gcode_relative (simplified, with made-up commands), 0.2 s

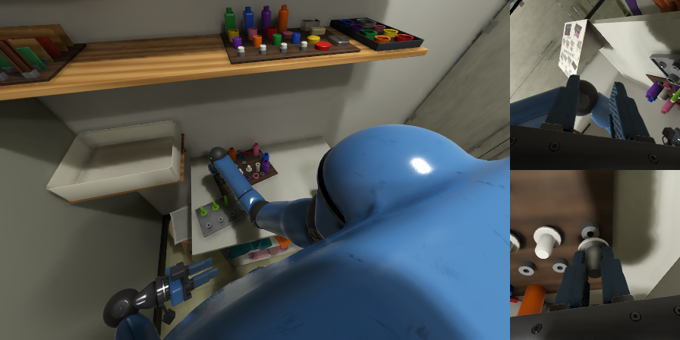R 638 -234 882, 27 -2 -96, 8 100 0, 18. L 242 10 1021, -18 -92 -36, 87 3 -50, 36. Base. Head -38 52. Camera 89 -47 1638, 48 -38 -79, -62 -78 0

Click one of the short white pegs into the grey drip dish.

T1 G91 G1 X-18.3 Y19.0 Z28.8 A0.0 B0.0 C0.0 S0.1
